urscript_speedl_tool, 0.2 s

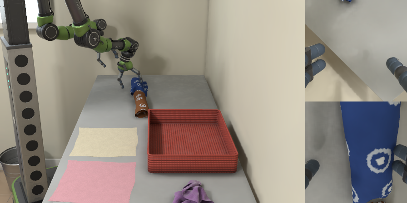R -124 743 2161, 32 95 2, 95 -32 5, 98, tips 0 -59 145, 12 57 147, -12 56 147. L -270 662 2370, 53 85 0, -75 47 -46, 82, tips 0 50 146, 12 -49 147, -12 -49 147. Base. Camera 1587, 0 37 93, 100 0 0

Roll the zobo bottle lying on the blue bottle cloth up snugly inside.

speedl(in_tool([0.000, 0.000, 0.000, 0.00, 0.00, 0.00]), a=5) # right
rq_move(65) # right
set_thumb([0.000, 0.000, 0.000]) # right
set_index([0.000, 0.000, 0.000]) # right
set_middle([0.000, 0.005, -0.003]) # right
speedl(in_tool([0.000, 0.000, 0.000, 0.00, 0.00, 0.00]), a=5) # left
rq_move(90) # left
set_thumb([0.000, 0.000, 0.000]) # left
set_index([0.000, 0.000, 0.000]) # left
set_middle([0.000, 0.000, 0.000]) # left
set_base([0.000, 0.000, 0.00])
